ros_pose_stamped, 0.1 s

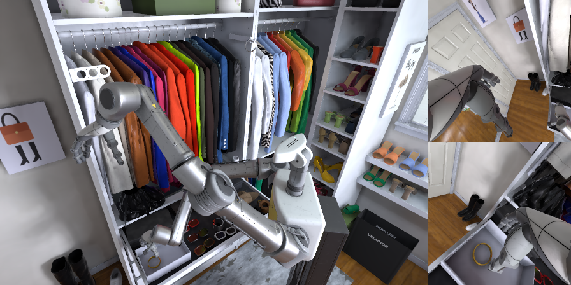R 716 76 123, 0 -1 -100, 84 -55 1, 83, tips 11 2 134, 25 101 135, 7 101 135, -11 101 131. L 698 240 821, 0 0 -100, -100 0 0, 104, tips 9 10 133, 25 -112 135, 6 -113 135, -11 -113 131. Camera 269 774 1234, 13 -85 -52, -99 -16 0
right_pose: {position: {x: 0.7163, y: 0.0759, z: 0.1235}, orientation: {x: 0.880, y: 0.475, z: -0.001, w: 0.003}}
right_gripper: {position: 0.0833}
right_thumb: {thumb_x: 0.0106, thumb_y: 0.0015, thumb_z: 0.1340}
right_index: {index_x: 0.0250, index_y: 0.1009, index_z: 0.1354}
right_middle: {middle_x: 0.0065, middle_y: 0.1011, middle_z: 0.1354}
right_ring: {ring_x: -0.0112, ring_y: 0.1013, ring_z: 0.1314}
left_pose: {position: {x: 0.6981, y: 0.2402, z: 0.8206}, orientation: {x: 0.707, y: -0.707, z: -0.001, w: 0.001}}
left_gripper: {position: 0.1037}
left_thumb: {thumb_x: 0.0088, thumb_y: 0.0099, thumb_z: 0.1331}
left_index: {index_x: 0.0249, index_y: -0.1125, index_z: 0.1348}
left_middle: {middle_x: 0.0065, middle_y: -0.1125, middle_z: 0.1353}
left_ring: {ring_x: -0.0114, ring_y: -0.1133, ring_z: 0.1313}

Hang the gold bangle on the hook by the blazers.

right_pose: {position: {x: 0.7158, y: 0.0761, z: 0.1188}, orientation: {x: 0.881, y: 0.473, z: 0.000, w: 0.001}}
right_gripper: {position: 0.0829}
right_thumb: {thumb_x: 0.0103, thumb_y: 0.0016, thumb_z: 0.1339}
right_index: {index_x: 0.0250, index_y: 0.1003, index_z: 0.1358}
right_middle: {middle_x: 0.0065, middle_y: 0.1013, middle_z: 0.1354}
right_ring: {ring_x: -0.0112, ring_y: 0.1015, ring_z: 0.1314}
left_pose: {position: {x: 0.6983, y: 0.2411, z: 0.8204}, orientation: {x: 0.707, y: -0.707, z: -0.001, w: 0.001}}
